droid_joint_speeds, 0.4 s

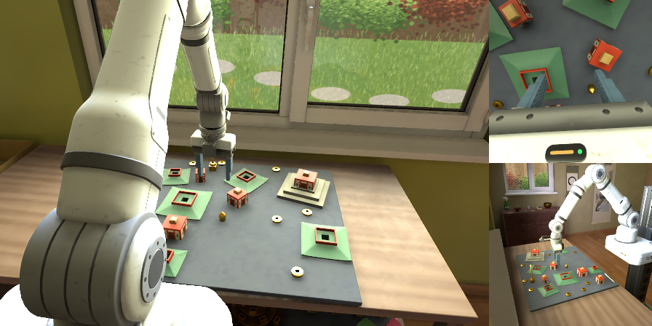R joints 2 41 105 0 34 6, 591 -17 109, 0 0 -100, -14 -99 0, 71. Torso joints 486. Base. Camera -159 -167 600, 86 7 -51, 10 -99 2

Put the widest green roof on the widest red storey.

[-0.35, 0.10, 0.14, -0.02, -0.24, 0.30, 0.35, 0.000, 0.000, 0.000, 0.000]
